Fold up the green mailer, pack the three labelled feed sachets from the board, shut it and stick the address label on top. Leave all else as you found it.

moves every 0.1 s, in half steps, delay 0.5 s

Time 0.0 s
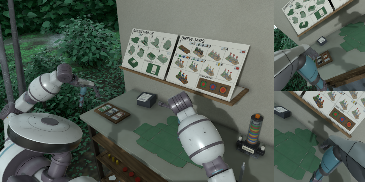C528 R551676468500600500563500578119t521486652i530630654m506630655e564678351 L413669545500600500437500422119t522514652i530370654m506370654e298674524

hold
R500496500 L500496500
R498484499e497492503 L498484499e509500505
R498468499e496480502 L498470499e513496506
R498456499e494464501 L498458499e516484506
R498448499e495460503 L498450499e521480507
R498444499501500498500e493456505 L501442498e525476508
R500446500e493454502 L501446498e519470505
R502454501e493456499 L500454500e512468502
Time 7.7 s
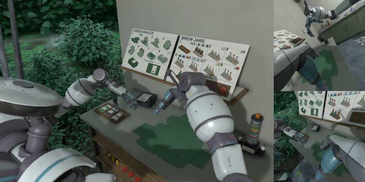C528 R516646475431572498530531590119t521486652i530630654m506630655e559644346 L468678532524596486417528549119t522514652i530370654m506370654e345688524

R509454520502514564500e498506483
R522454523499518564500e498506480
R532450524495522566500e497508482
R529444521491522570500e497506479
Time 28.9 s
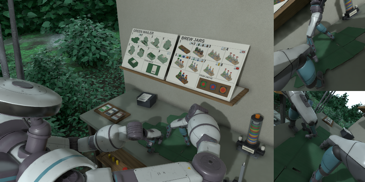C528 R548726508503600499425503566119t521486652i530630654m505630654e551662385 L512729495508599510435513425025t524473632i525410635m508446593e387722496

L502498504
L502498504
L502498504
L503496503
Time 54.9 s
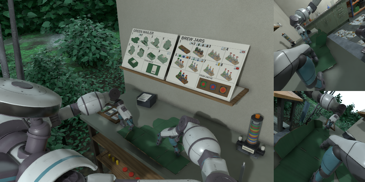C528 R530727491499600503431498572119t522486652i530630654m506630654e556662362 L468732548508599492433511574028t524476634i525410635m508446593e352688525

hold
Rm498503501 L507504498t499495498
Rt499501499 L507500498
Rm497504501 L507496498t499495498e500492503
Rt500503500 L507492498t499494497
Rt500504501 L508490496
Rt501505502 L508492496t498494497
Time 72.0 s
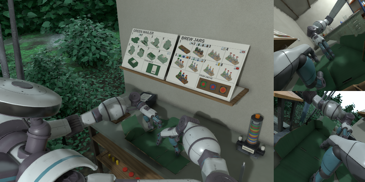C528 R530727491499600502430498572119t522490651i530630654m506630654e556662362 L517722529536588469441548565026t525473633i525410635m508446593e387696517

Rm497502501 L466478513514484517500
L468478510519480524500e444462534
L468482507521478525500e448456535
L470484509519480524500
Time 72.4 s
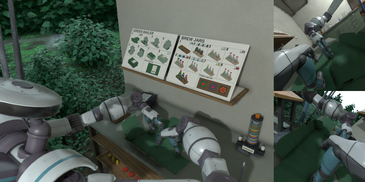C528 R530727491499600502430498572119t522491651i530630654m506631654e556662362 L517722529535589471440545566025t524473633i525410635m508446593e387695517

L481490508513488516500
hold
hold
hold
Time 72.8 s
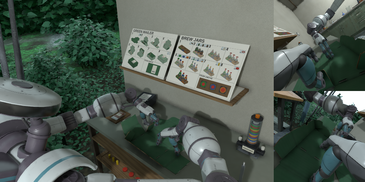C528 R530727491499600502430498572119t522490651i530630654m506630654e556662362 L510716532530594481429535562026t524474633i525410635m508446593e377691522

hold
L493500484499488507500t500502500i499498500
L485496464501476514500t499505506i498495506
L479492454503470515500t497508511i498493510
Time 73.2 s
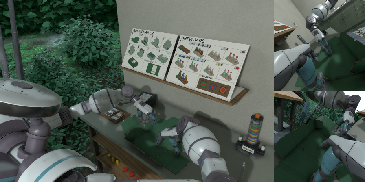C528 R530727491500600502430498572119t522491652i530630654m506630654e556662362 L504713533520598493421520557026t524474633i525410635m508446593e371685526

L479490454503468515500t497510515i497490515
L479492454502468517500t499508513i498491513
L482494456502468517500t502510509i499490508
L489508460501468514500t502510504i500491503e492486506
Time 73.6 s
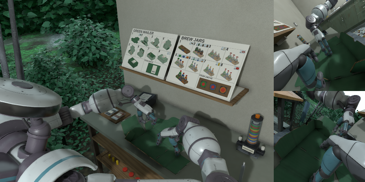C528 R530727491499600502430498572119t523490652i530630654m506630654e556662362 L504713532519598493419519555027t524475633i525409635m508446593e370685526

R500526500 L498524465501468511500t501510501i500490500e499496502
R500506500 L503536468501470511500t500511500i501491500
R498482499493502496500 L504540473501474508500t498508500
R493456484502506504500t499497501e507476472 L504542483501484506500i500497500
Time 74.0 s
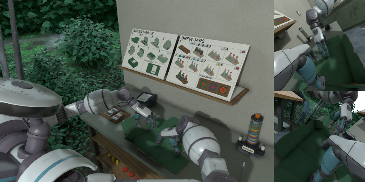C528 R530727491499600502430498572119t522491651i530630654m506630654e556662362 L498711520507600499406507533047t521487651i521395653m508446593e362681528

R488432464514510511500t499496500m501499500 L499542494
R484426448520514517500t499496500m502498499 L497538497
R483428445523514519500m502498499 L500538497
R484432448525512520500 L500542500
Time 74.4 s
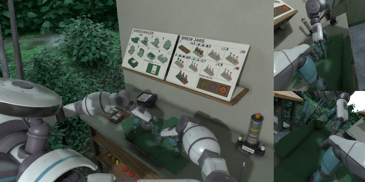C528 R530727490500600501430499572119t523491652i530630654m505631655e556662362 L497714514499600500401499514064t523499653i521384654m508446593e362681528

R486438454522512521500m501500500 L500542503
R490460471514508514500e493494442 L500532503
Re498492475 L499538502t501500500
hold
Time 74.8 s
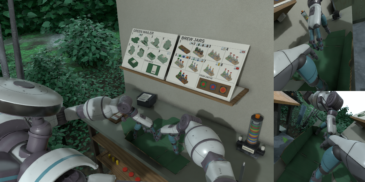C528 R528715485493599509435489575119t522487652i530630654m504631655e557658350 L497723512496600500400496506070t521503653i521381654m508446593e362685527

hold
Li501499500
hold
Li501498500
